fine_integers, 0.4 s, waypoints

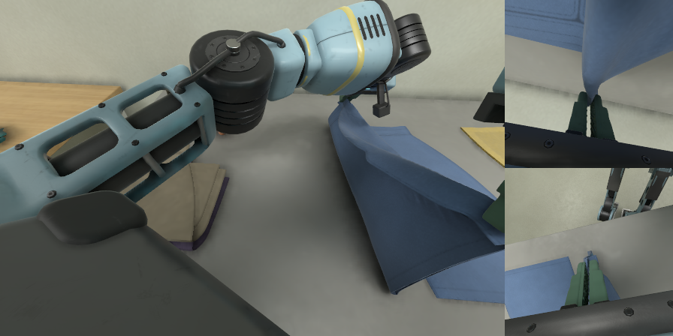R 399 -104 233, -30 -16 -94, -46 89 0, 4. L 786 88 112, 56 29 -77, -47 88 0, 7. Base. Head 32 48. Camera 218 43 378, 56 35 -75, 53 -85 0
39947,-10436,23301,6608,-27283,1167,411,78564,8816,11155,-5944,23932,2096,687,0,0,0,5641,8447

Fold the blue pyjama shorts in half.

39962,-10512,23297,6608,-27271,1153,133,78585,8762,11123,-5945,23922,2110,379,2242,-6447,334,5646,8441
